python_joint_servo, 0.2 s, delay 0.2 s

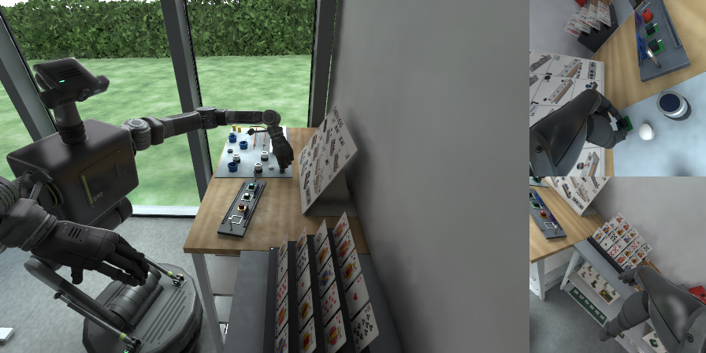R joints 85 64 -32 111 -90 99 -165, 450 -299 232, 1 0 -100, 88 48 1, 96, tips 15 -12 123, 21 106 124, 4 106 125, -13 107 122, -28 104 102. L joints 82 70 -66 71 110 -68 -65, 560 468 27, 15 10 -98, -54 84 0, 7, tips 15 -30 124, 16 -60 125, 6 -44 74, -10 -40 66, -21 -39 60. Torso joints 182. Base. Camera 837 -506 654, -29 78 -55, 94 33 -3
right.servo_j([1.492, 1.115, -0.556, 1.946, -1.566, 1.722, -2.878])
right.gripper.move(0.096)
right.move_thumb(0.015, -0.012, 0.123)
right.move_index(0.021, 0.106, 0.124)
right.move_middle(0.004, 0.106, 0.125)
right.move_ring(-0.013, 0.107, 0.122)
right.move_little(-0.028, 0.104, 0.102)
left.servo_j([1.429, 1.213, -1.159, 1.236, 1.915, -1.188, -1.142])
left.gripper.move(0.007)
left.move_thumb(0.015, -0.030, 0.124)
left.move_index(0.016, -0.060, 0.125)
left.move_middle(0.006, -0.044, 0.074)
left.move_ring(-0.010, -0.040, 0.066)
left.move_little(-0.021, -0.039, 0.060)
torso.move(0.182)
base.move(0.000, 0.000, 0.000)

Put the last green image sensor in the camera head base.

left.servo_j([1.443, 1.213, -1.154, 1.235, 1.910, -1.206, -1.135])
left.gripper.move(0.000)
left.move_thumb(0.017, -0.047, 0.119)
left.move_index(0.019, -0.044, 0.120)
left.move_middle(0.006, -0.044, 0.069)
left.move_ring(-0.010, -0.040, 0.061)
left.move_little(-0.020, -0.039, 0.054)
